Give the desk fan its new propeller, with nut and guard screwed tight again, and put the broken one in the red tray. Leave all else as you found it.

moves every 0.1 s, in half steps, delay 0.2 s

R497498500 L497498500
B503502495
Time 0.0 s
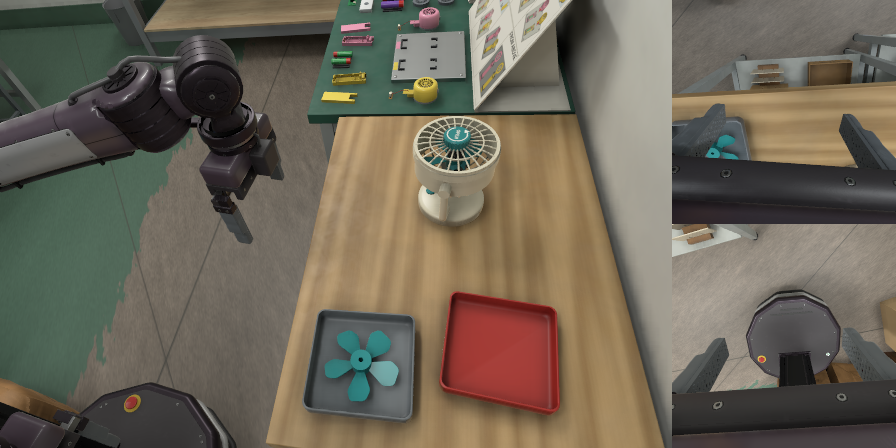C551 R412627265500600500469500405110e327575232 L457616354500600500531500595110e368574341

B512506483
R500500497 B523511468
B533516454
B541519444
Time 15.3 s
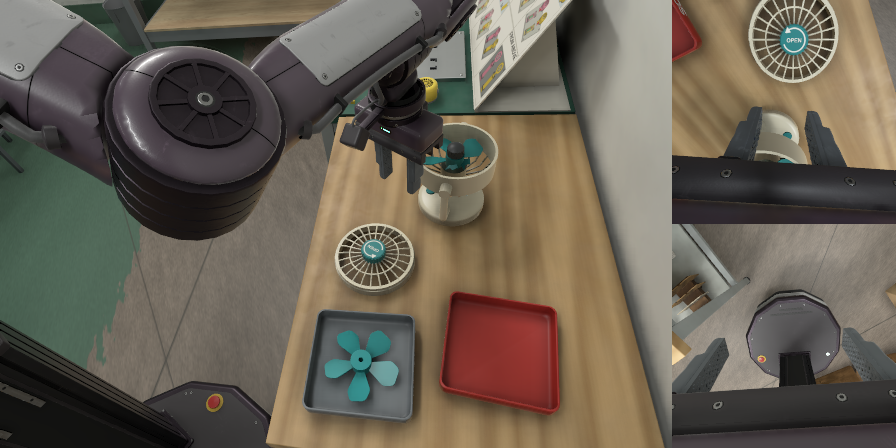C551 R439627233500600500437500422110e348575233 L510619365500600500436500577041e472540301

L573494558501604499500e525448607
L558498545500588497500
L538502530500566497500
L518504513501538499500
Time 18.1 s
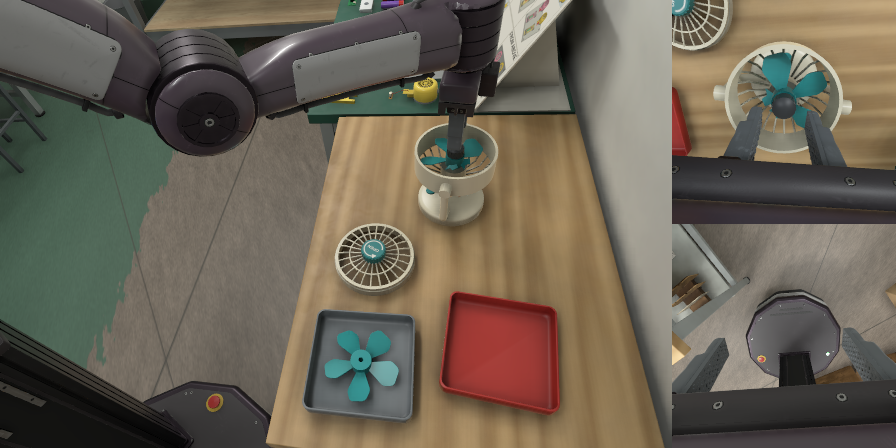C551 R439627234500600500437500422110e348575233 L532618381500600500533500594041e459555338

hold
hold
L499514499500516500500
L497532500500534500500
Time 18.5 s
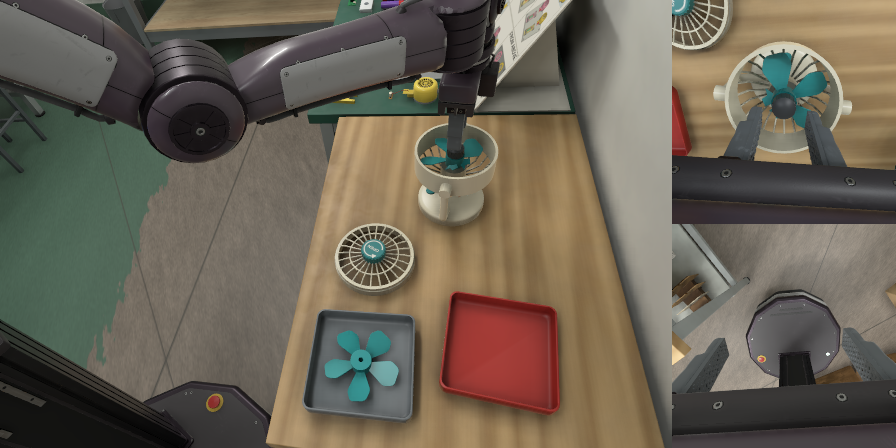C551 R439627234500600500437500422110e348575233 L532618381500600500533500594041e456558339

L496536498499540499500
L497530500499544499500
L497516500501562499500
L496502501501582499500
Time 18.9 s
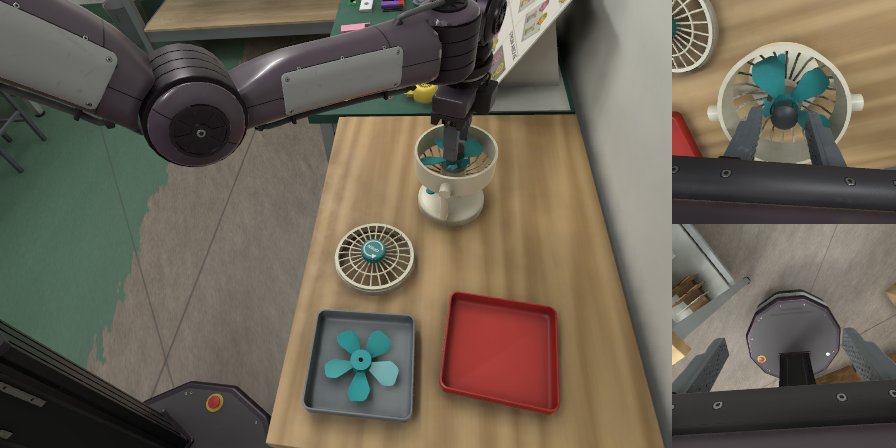C551 R439627234500600500437500422110e348575233 L532625381500600499555501583041e456558338

L496496498500592500500
L496498498500594500500
L497498500500596497500
L497498500500596497500
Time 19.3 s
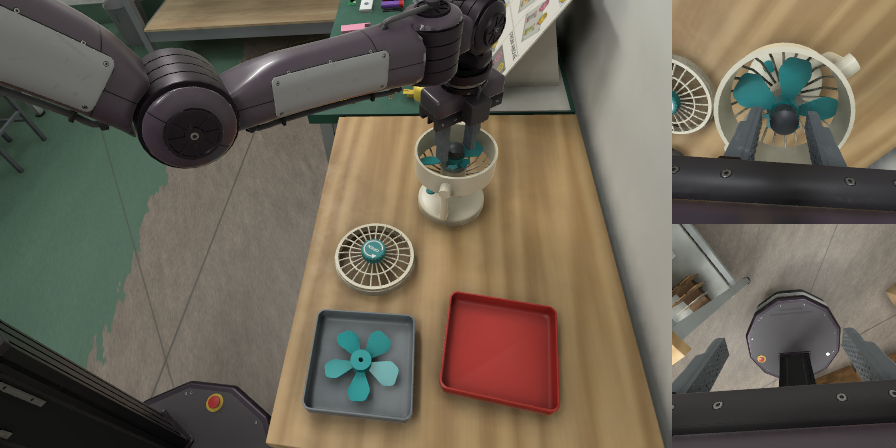C551 R439627234500600500437500422110e348575233 L532626381499600500594501534041e453560339

L497496500500596500500
L497496500500594500500
L497498500499582499500
L497498500499564499460
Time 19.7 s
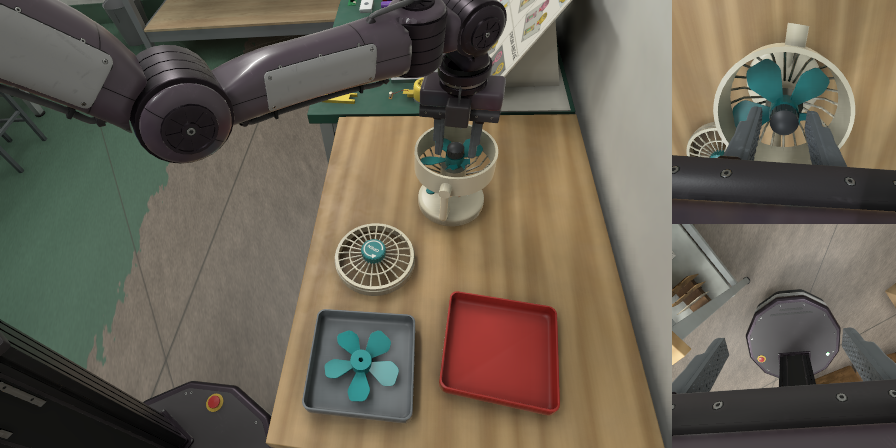C551 R439627233500600500437500422110e348575233 L532626381500600500592500461041e451560342

L496498498499534499500
L496496498500510500500
hold
hold
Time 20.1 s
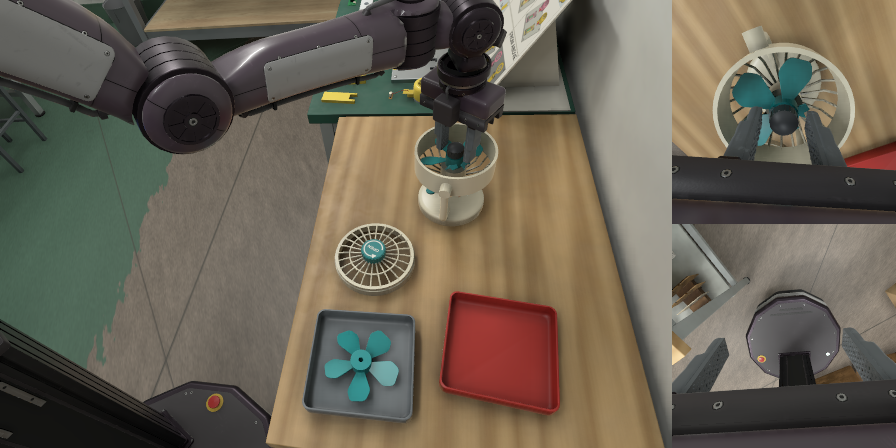C551 R439627234500600500437500422110e348575233 L532626381500600499570499428040e451560344

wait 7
L497502497
L497506497500496500500
L497508497500484500500
L496508498500468500500
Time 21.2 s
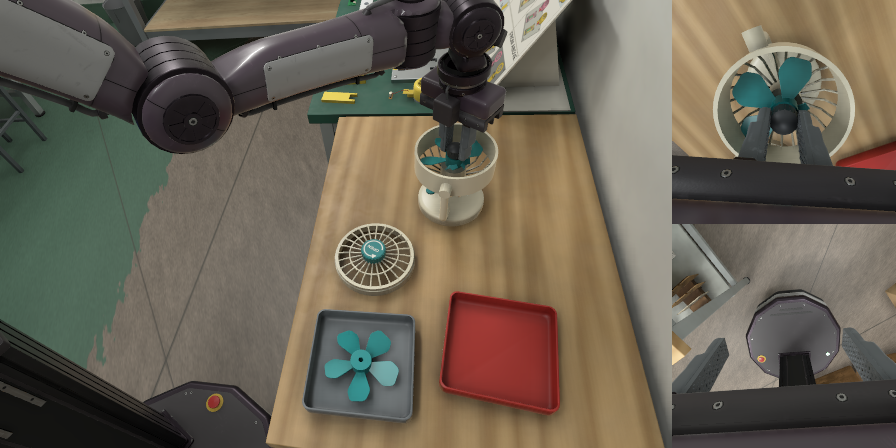C551 R439627233500600500437500422110e348575233 L532626381500600500570500428025e451559344

L497508497500450500500
L497508497500434500500
L497508497499420499500
L497508497499408499500
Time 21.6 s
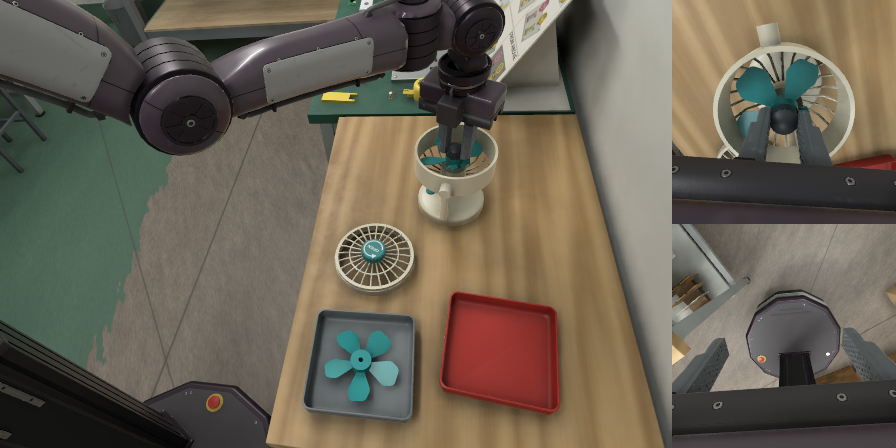C551 R438627233500600500437500422110e348575233 L532626381500600500584500446025e451560344

L497506497500396500500e511500479
L496506498500388500500
L496504498499386499500
L496504498499384499500
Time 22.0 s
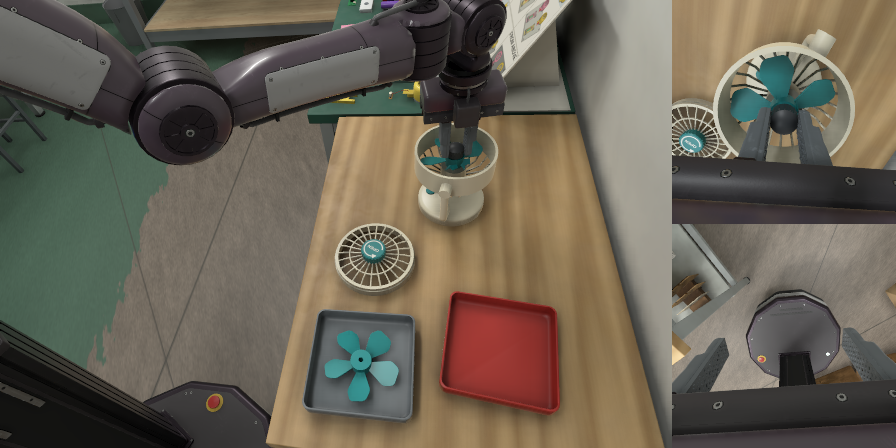C551 R438627233500600500437500422110e348575233 L532626381500600500599500512025e452560340

L496504498500382500500
L496504498500384500500e534476487
L496504498499384501500
L496504498499384501500
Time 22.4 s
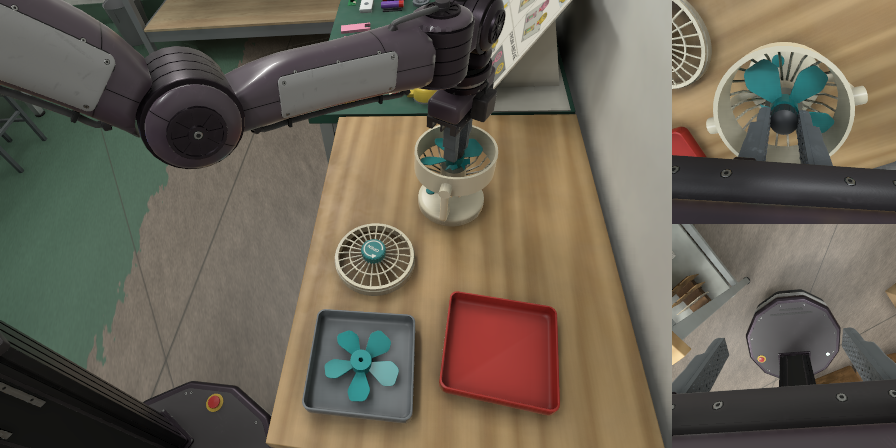C551 R439627233500600500437500422110e348575233 L532626381500600500554500584025e456558338

L496504498500384500500
L496504498497384500500
L496504498497384500500
L496506498499384501500
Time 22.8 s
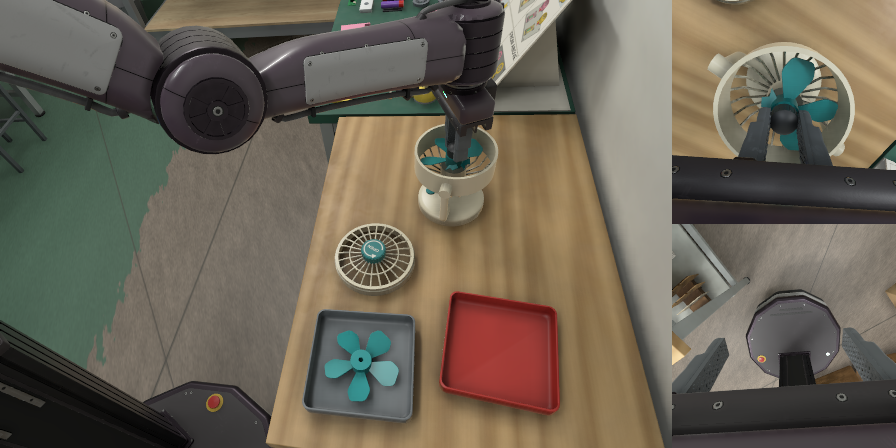C551 R438627233500600500437500422110e348575233 L532626381500600500469500595025e463552335

L496504498499382499500
L496504498499382499500
L496504498497384500500
L494504497499386499500
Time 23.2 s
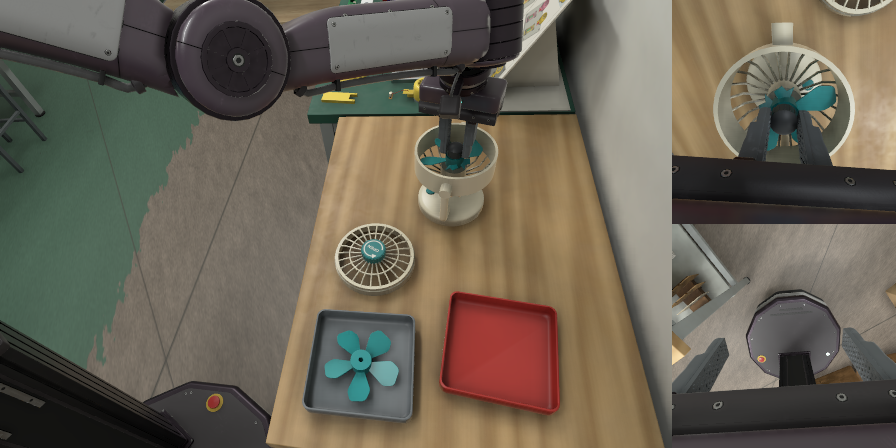C551 R438627233500600500437500422110e348575233 L532626382500600500406500535025e470545335

L494504497500384500500
L496504498499384501500
L497504497500384500500
L496504496500384500500
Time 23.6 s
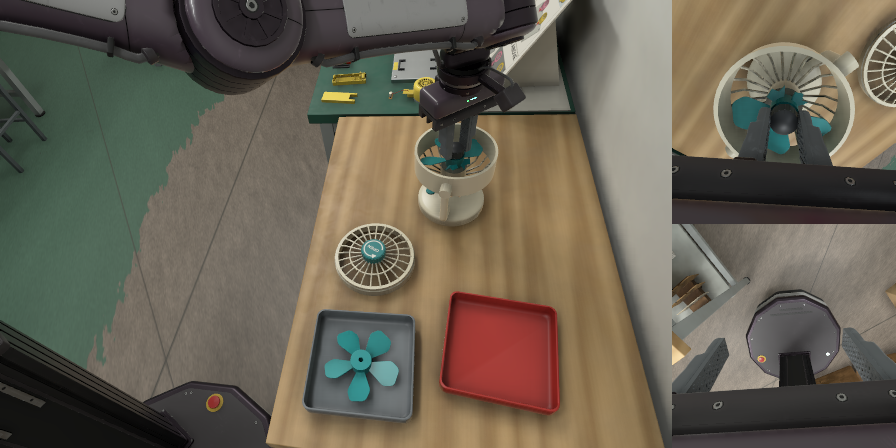C551 R439627233500600500437500422110e348575233 L532626382500600500414500449025e474539335

L497504497499384499500
L496504498500384500500
L496504498500384500500
L497502497499386499500
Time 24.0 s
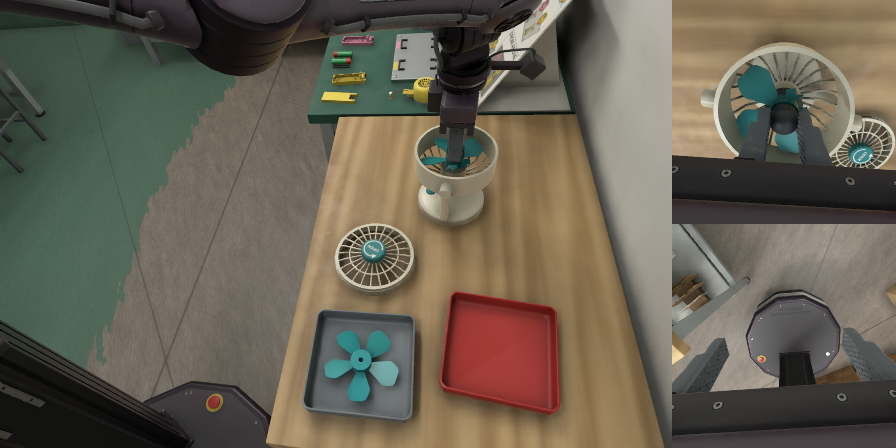C551 R438627234500600500437500422110e348575233 L532626381500600500485500401025e476535337

L497500497499400499500
L497500497499420499500
L496498498499454499500
L496498498499484499500
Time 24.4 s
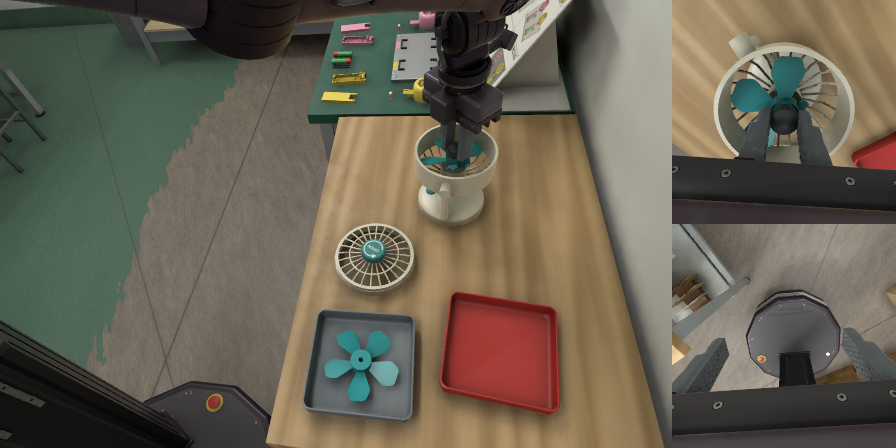C551 R439627234500600500437500422110e348575233 L532626381500600500563500422025e478531338

hold
hold
L496498498499500499516
hold
